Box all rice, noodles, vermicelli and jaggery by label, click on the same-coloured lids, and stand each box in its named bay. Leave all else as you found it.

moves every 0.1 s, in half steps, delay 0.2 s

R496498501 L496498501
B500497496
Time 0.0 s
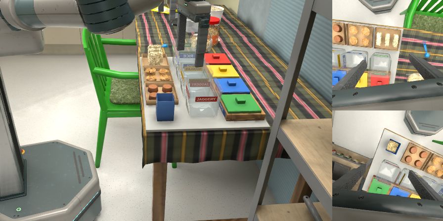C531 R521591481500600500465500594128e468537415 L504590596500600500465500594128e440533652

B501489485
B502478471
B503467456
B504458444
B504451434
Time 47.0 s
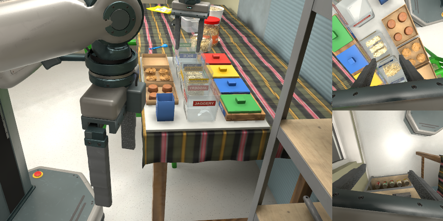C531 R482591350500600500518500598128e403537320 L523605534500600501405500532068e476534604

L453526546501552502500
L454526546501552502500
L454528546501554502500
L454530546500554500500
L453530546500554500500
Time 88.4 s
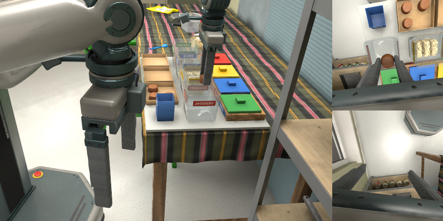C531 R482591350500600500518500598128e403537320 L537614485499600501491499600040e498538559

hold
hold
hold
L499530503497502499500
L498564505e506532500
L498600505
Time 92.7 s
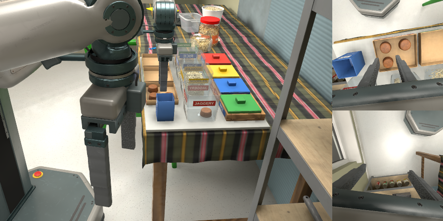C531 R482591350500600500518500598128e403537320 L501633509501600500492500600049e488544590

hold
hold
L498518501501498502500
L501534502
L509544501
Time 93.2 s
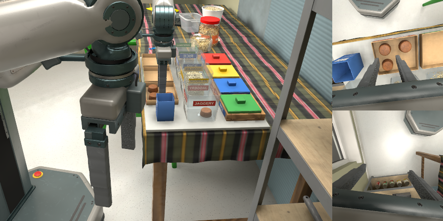C531 R482591350500600500518500598128e403537320 L501635509500600500492500600049e488545590

L520542502
L533530503
L541518503
L535508503
hold
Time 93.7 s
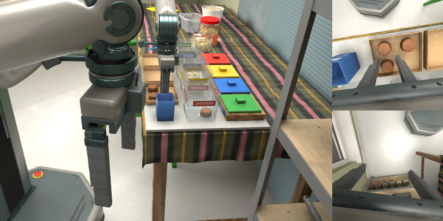C531 R482591350500600500518500598128e403537320 L504643509499600500491500600049e489550589

hold
hold
hold
L501498502500500500497
hold
L498498501500500500497
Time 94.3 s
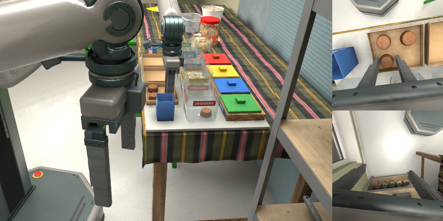C531 R482591350500600500518500598128e403537320 L508643509500600500491500600049e489551588

L498498501
L498498501499500498497
hold
L499498503500500500497
hold
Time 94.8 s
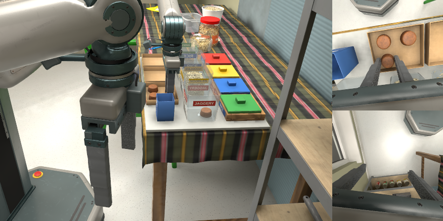C531 R482591350500600500518500598128e403537320 L508643509500600500491500600040e489551588

L499494503
L498468501
L499436498e497462497
L502402495e494444496
L509380488e494434494
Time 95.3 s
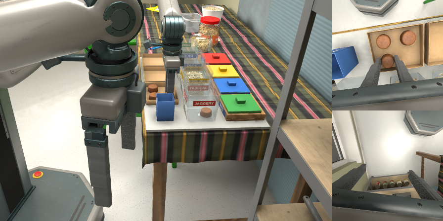C531 R482591350500600500518500598128e403537320 L508642509499600500491500600039e489550588

L517372477e498434482
L529376462e506440464
L543398442e519450438
L558422425e529460414
L570456408
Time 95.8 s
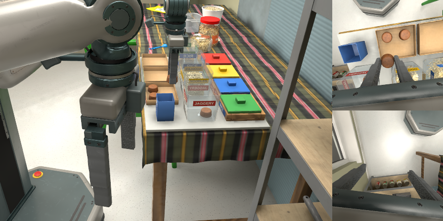C531 R482591350500600500518500598128e403537320 L511622506500600500491500600039e488539587

L574484402
L568504410
L557512425
L539512453
hold
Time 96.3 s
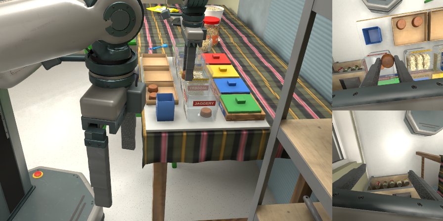C531 R482591350500600500518500598128e403537320 L523613490499600501491499600039e495534569

hold
hold
L498498501499500498500
L498498501
L498504501
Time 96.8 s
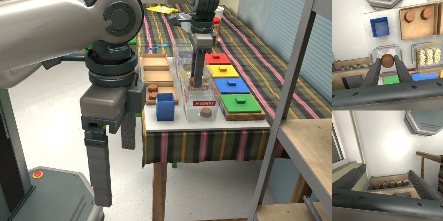C531 R482591350500600500518500598128e403537320 L528614483499600500491499600039e497536562

L499530503499500498500
L499564503
L499598503
L499616503e512562492
L499614503
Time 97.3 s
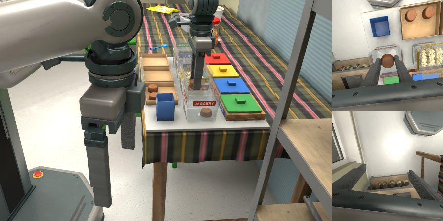C531 R482591350500600500518500598128e403537320 L528618483500600500491500600039e497538562

L497602503
L497580503
L497558503
L497534503
L498516501
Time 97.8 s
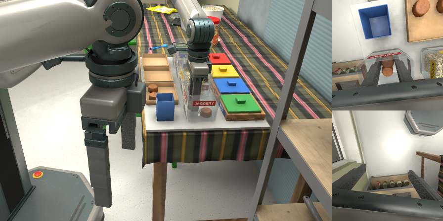C531 R482591350500600500518500598128e403537320 L528639483500600500491500600039e499549560

hold
hold
hold
L499498503
L499498503500500500509
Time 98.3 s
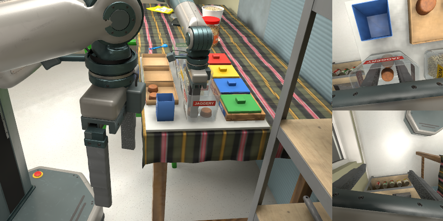C531 R482591350500600500518500598128e403537320 L528643483500600500491500600039e499552560

hold
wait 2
L499492503
L499464503
L498430501
L498396501
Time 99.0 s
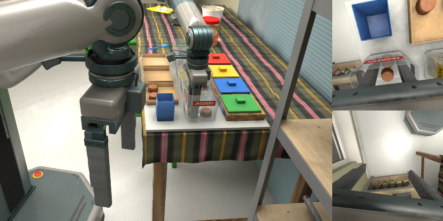C531 R482591350500600500518500598128e403537320 L528643483500600500491500600048e499552560

L499374503e489430506
L496362506
L491360512
L474380535
L454408563
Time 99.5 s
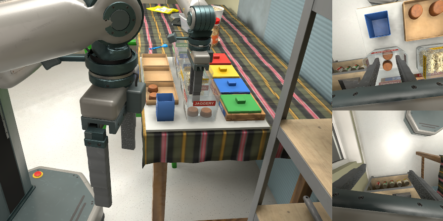C531 R482591350500600500518500598128e403537320 L528625483501600500491500600048e498541562

L437454588
L427496602
L423530607e460512609
L421548608e457522608
L423558607e455532607
